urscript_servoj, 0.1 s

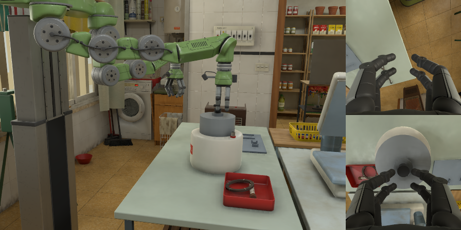R joints -29 75 5 20 43 -123 -20, 643 122 261, 0 1 -100, -4 100 1, 34, tips 18 -25 147, 18 25 147, -18 24 146, -18 -24 146. L joints 57 1 85 29 117 151 40, 335 592 231, 0 0 -100, -94 34 0, 33, tips 18 24 147, 18 -25 147, -18 -24 147, -18 24 146. Torso joints 752. Base. Camera 728 -1175 503, -22 95 -21, 97 23 1
servoj([-0.5108, 1.3052, 0.0825, 0.3535, 0.7558, -2.1460, -0.3508]) # right
rq_move(187) # right
set_thumb([0.018, -0.025, 0.147]) # right
set_index([0.018, 0.025, 0.147]) # right
set_middle([-0.018, 0.024, 0.146]) # right
set_ring([-0.018, -0.024, 0.146]) # right
servoj([1.0007, 0.0144, 1.4779, 0.5008, 2.0425, 2.6424, 0.6945]) # left
rq_move(188) # left
set_thumb([0.018, 0.024, 0.147]) # left
set_index([0.018, -0.025, 0.147]) # left
set_middle([-0.018, -0.024, 0.147]) # left
set_ring([-0.018, 0.024, 0.146]) # left
set_torso([0.752])
set_base([0.000, 0.000, 0.0000])

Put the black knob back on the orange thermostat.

servoj([-0.5154, 1.3756, 0.0353, 0.3172, 0.7421, -2.1379, -0.3521]) # right
set_middle([-0.018, 0.024, 0.147]) # right
rq_move(187) # left
set_thumb([0.018, 0.025, 0.147]) # left
set_index([0.018, -0.024, 0.147]) # left
set_middle([-0.018, -0.024, 0.146]) # left
set_base([0.000, 0.000, 0.0001])
